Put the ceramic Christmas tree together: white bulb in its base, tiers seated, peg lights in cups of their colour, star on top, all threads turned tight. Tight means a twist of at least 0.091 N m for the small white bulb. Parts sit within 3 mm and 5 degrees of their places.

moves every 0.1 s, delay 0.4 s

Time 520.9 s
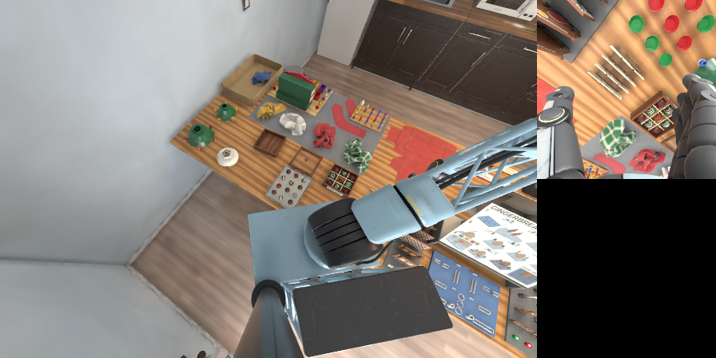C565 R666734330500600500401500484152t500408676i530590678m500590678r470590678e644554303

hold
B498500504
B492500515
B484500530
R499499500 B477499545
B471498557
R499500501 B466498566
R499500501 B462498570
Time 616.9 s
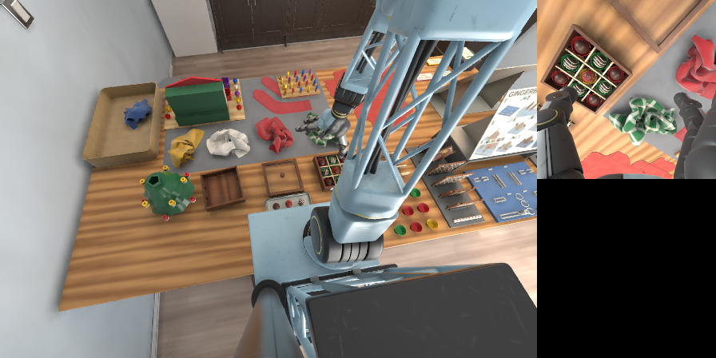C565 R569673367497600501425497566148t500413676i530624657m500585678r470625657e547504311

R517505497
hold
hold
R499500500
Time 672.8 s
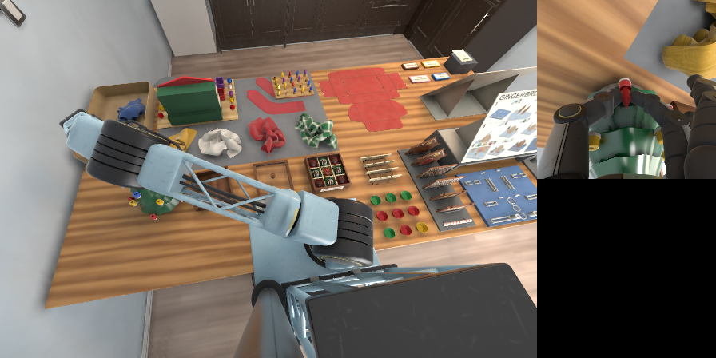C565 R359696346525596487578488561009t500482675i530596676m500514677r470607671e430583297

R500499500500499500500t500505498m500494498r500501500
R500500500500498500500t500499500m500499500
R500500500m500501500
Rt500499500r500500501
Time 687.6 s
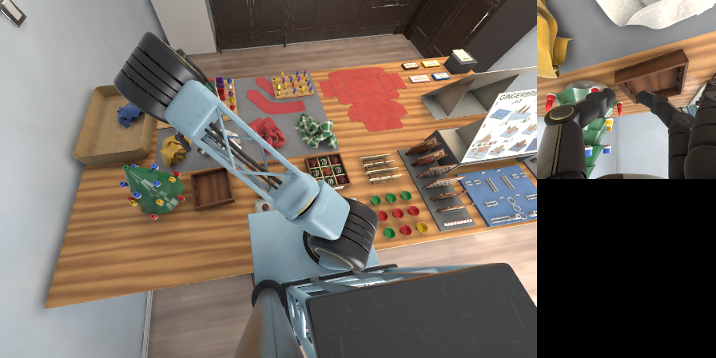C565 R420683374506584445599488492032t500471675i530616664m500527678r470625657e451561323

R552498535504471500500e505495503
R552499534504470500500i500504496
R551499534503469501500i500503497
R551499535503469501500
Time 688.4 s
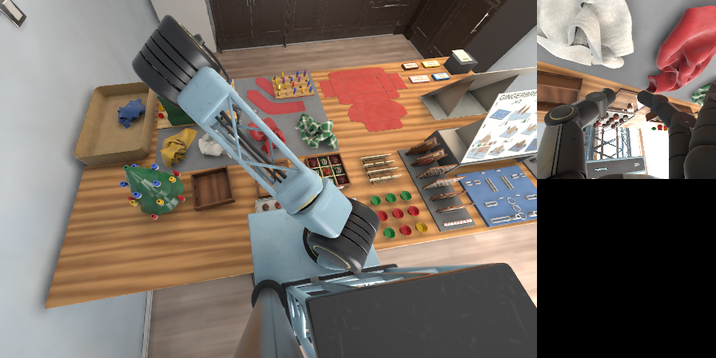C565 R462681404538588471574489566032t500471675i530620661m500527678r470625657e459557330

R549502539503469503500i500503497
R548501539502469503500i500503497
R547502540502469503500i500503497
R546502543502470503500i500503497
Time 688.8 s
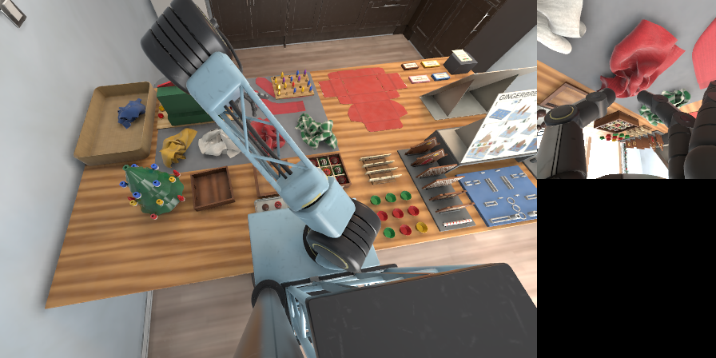C565 R482682419543590492541489591032t500471675i530619662m500527678r470625657e467550333

R544503542501471504500
R541502543501472504500i500505496
R537503542501474503500
R533503541501476503500
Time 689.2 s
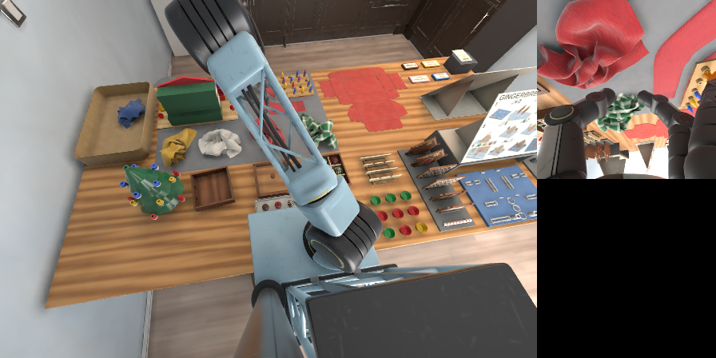C565 R503682438538592512495489599032t500471675i530616664m500527678r470625657e480545340

R530504541500477503500i500505496e542503525
R529504542500477503500i500505496e543506525
R527505542500478503500e541510525
R525505543500479503500e544514527
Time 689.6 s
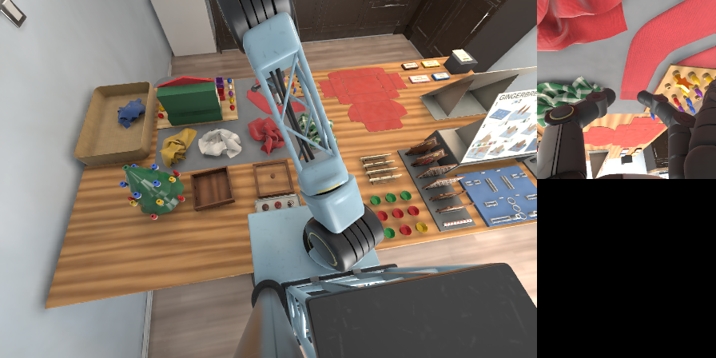C565 R517684455527593523461489592032t500471675i530621661m500527678r470625657e498543351

R524507545499479502500e548518528
R522507548499478502500e552523529
R521510552499477503500
R518511555499477503500
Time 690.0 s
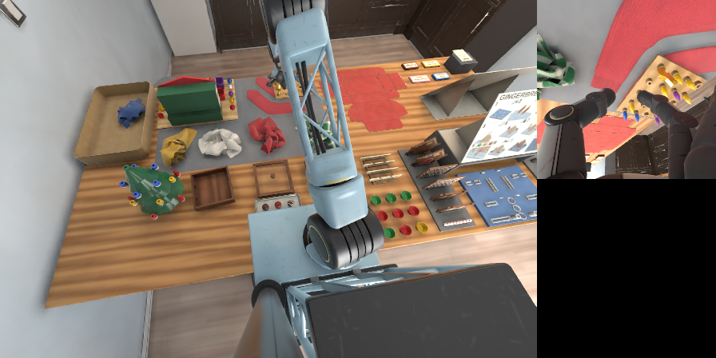C565 R526685470518594528439488578032t500471675i530624657m500527678r470625657e514547361

R515514553499479502500
R509516545500482502500
R504517531500487502500
R502515518500491502500
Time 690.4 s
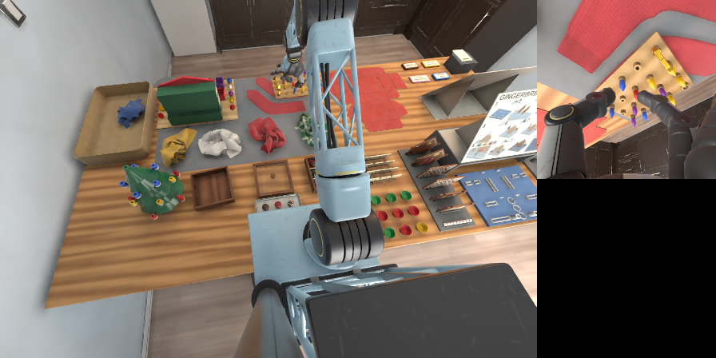C565 R535689490507596529418489556032t500471675i530625657m500527678r470625657e534559374

R500509508
hold
hold
R499499500501500500500
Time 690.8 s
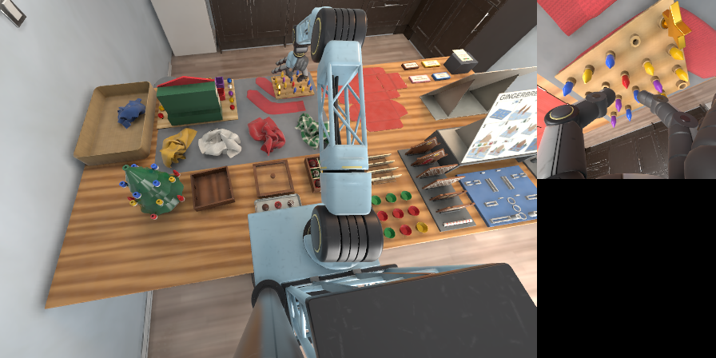C565 R537696504499596527408488538032t500471675i530625657m500527678r470625657e544576382

hold
Rm500499500
R500507499t500503501m500496500
R500518500t500506501m500492500
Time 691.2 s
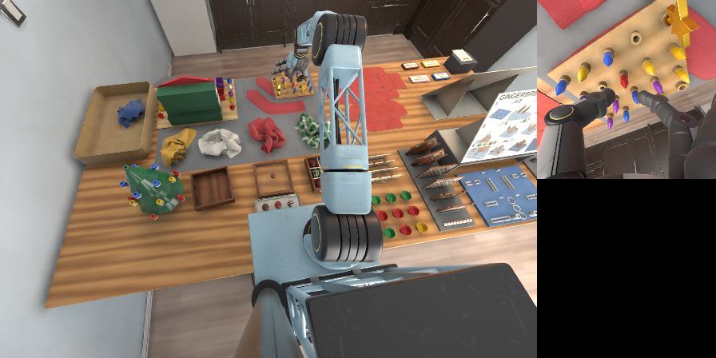C565 R537696505499596528408488537032t500471675i530625657m500527678r470625657e545577382

R500525500t500510500m500490500
R499522501t500511500m500495500
R500514500t500506500m500494500
R500506500t500505500m500496500
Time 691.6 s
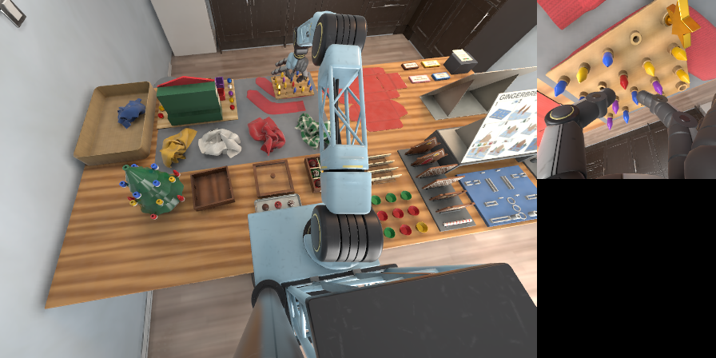C565 R537699505499596528408488537027t500473676i530625657m500523678r470625657e545579383

R500503500t500502499i500499501m500494498
Rt500505498i500495504m500490496r500496503
Rt500508496i500493506m500486494r500493506
Ri500493506r500493506
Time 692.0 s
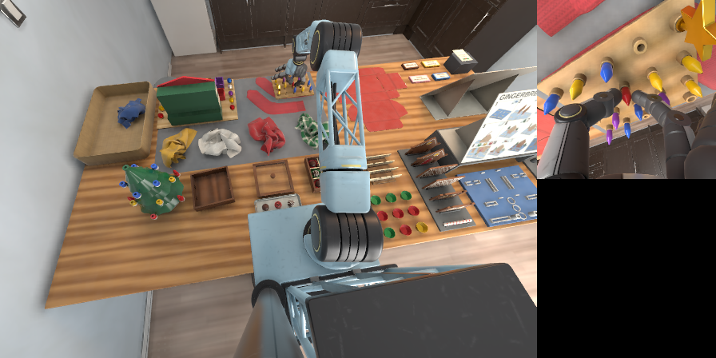C565 R537705505499596529408488537012t500481676i530625657m500517679r470625657e545583384

Rt500509496i500492506m500485494r500492506
Rt500509497i500492506r500492506
Ri500492506r500492506
Ri500492505r500492505
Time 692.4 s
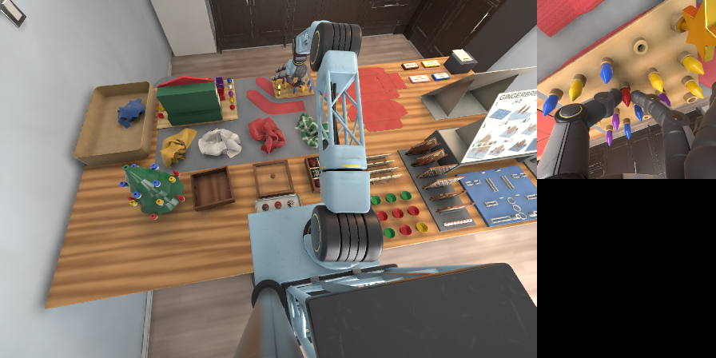C565 R537706505499596529408488537010t500483675i530619662m500515678r470619662e545583385

Ri500492505r500492505
Ri500493504r500493504
Ri500492504r500493504
hold
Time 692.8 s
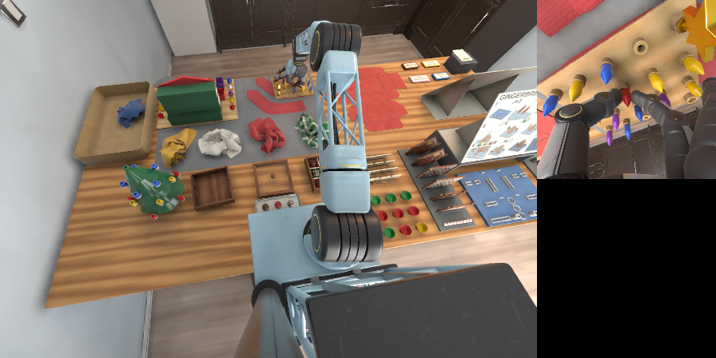C565 R537706505499596529408488537009t500483675i530608670m500515678r470608670e545583385

Ri500494503r500495503
R500498500i500494503r500496502
R500486500
R499471497
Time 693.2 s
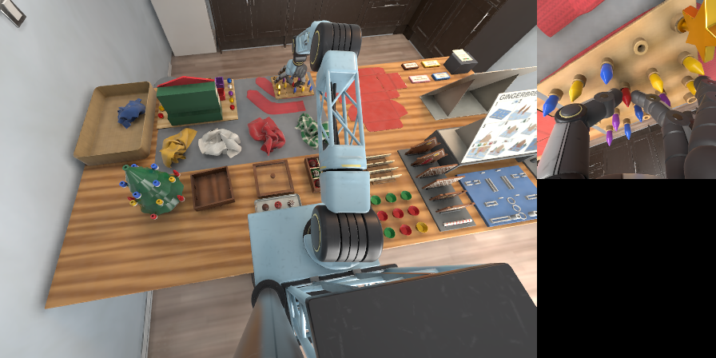C565 R537706505499596529408488537009t500483675i530601674m500515678r470602673e545583385

R496458487
R492454476r500498500
R489455465
R487458458
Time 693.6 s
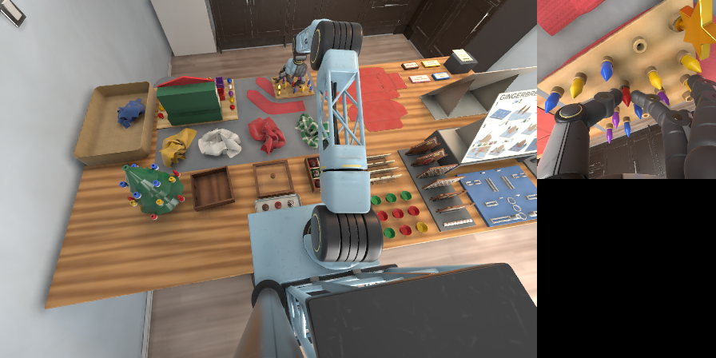C565 R537698504499596529408487537009t500483675i530595676m500515678r470598675e545579383

R486461451r500499501
R485463448
R485464445
R484466444
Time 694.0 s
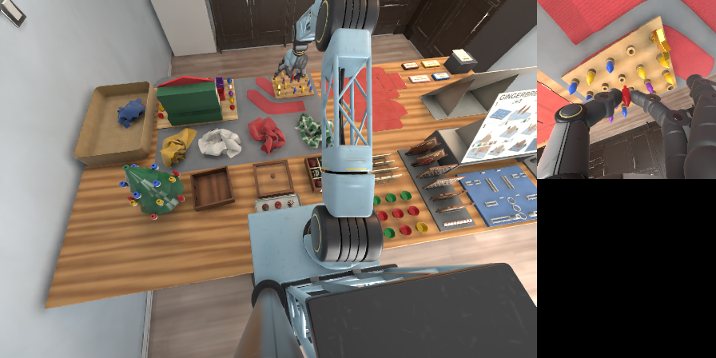C565 R533683492499596529408487537009t500483675i530595676m500515678r470595676e543557373

R483467443
R482469442
R482470442
R481471441498499500500
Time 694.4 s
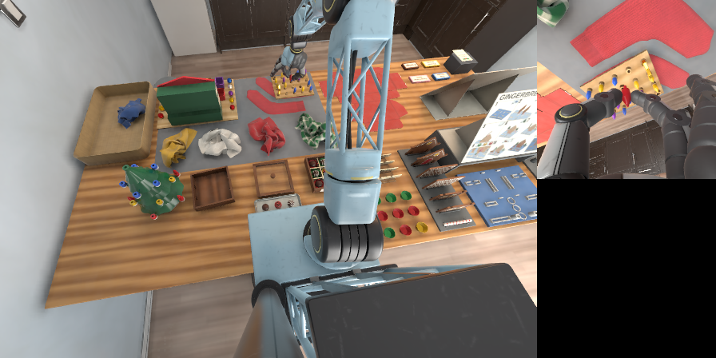C565 R527668471499595530408487537009t500483675i530595676m500515678r470595677e540535356

R481472441498498500500
R480473441499497500500
R479475441499497500500
R478476441499496500500
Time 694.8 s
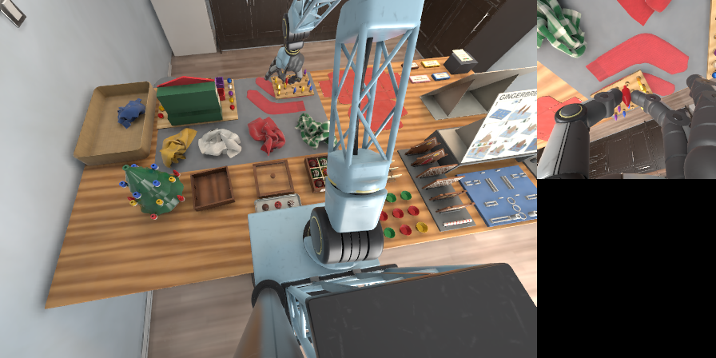C565 R520656447498596530408487537009t500483675i530595676m500515678r470595677e537519337

R477477441498496500500
R476478441498495500500
R474480441499495500500
R473481441499495500500
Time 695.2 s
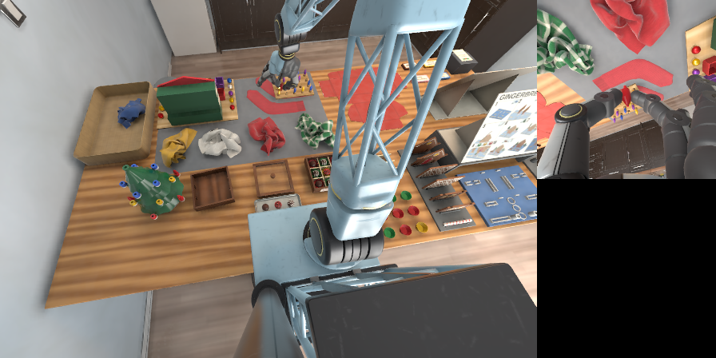C565 R510645420497595530406487532009t500483675i530595676m500515678r470595677e536507316

R472482441499495500500
R471484442499494500500
R469486442499494500500
R467487442499495500500
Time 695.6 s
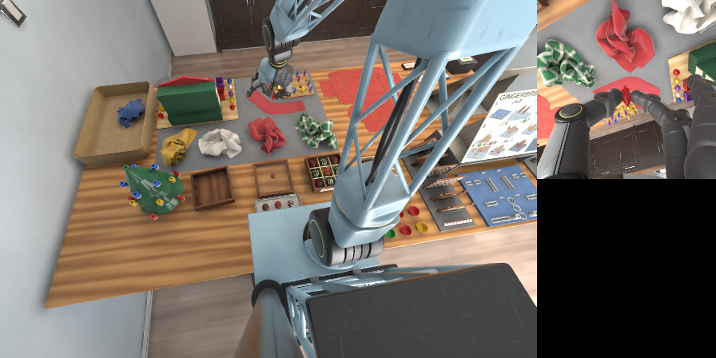C565 R501638399495596529404487526009t500483675i530595676m500515678r470595677e537499295

R464489443499495500500
R463492444499494500500
R461495446498494500500
R459497446498494500500
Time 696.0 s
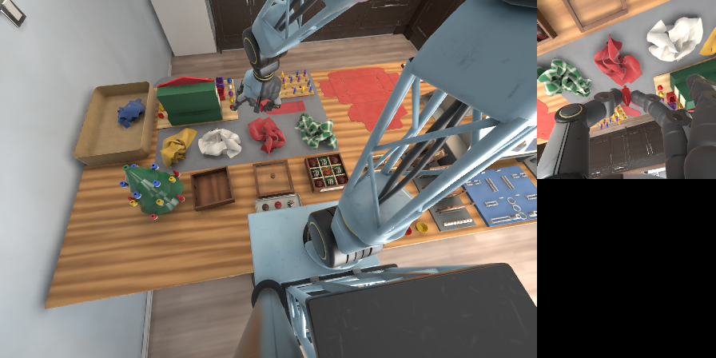C565 R488631373493595529402487518009t500483675i530595676m500515678r470595677e539496275

R457498448499494500500
R455501449499494500500
R453504451499495501500
R451508453499495501500
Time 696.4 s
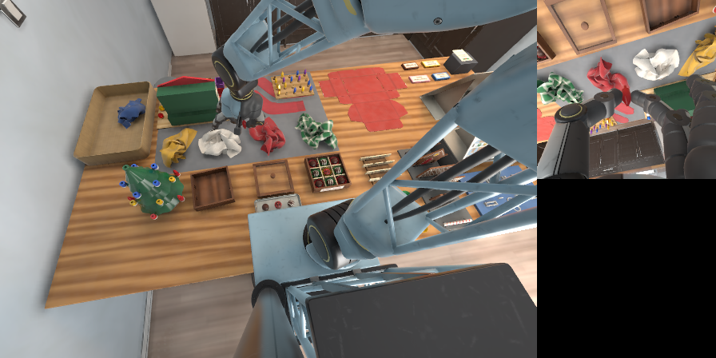C565 R474629354492596528401488511009t500483675i530595676m500515678r470595677e542496263

R450511455499495500500
R448513457499495500500
R447516461499496501500
R447519463499496501500
